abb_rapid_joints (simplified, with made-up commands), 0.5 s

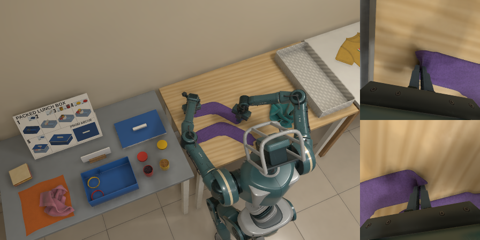R joints 107 28 -124 93 -75 64 -64, 489 -142 814, 1 0 -100, -86 -51 -1, 5. L joints 88 10 -100 42 -88 74 -149, 654 124 815, 16 -1 -99, -3 -100 0, 5. Torso joints 300. Base. Camera -404 607 2601, 49 -19 -85, -38 -93 -1
T_ROB_R: MoveAbsJ [107.1,28.0,-124.2,93.0,-75.1,63.6,-63.6], v10, fine, tool0;
T_ROB_R: g_MoveTo 5.4;
T_ROB_L: MoveAbsJ [88.0,10.3,-100.1,42.3,-88.2,73.6,-149.3], v10, fine, tool0;
T_ROB_L: g_MoveTo 5.4;
Set_torso [300.4];
Set_base [0.0,0.0,0.0];

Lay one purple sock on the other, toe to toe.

T_ROB_R: MoveAbsJ [110.4,29.3,-123.0,96.6,-73.8,66.1,-61.7], v50, fine, tool0;
T_ROB_L: MoveAbsJ [91.1,14.2,-100.1,51.2,-88.1,76.2,-144.1], v80, fine, tool0;
T_ROB_L: g_MoveTo 6.4;
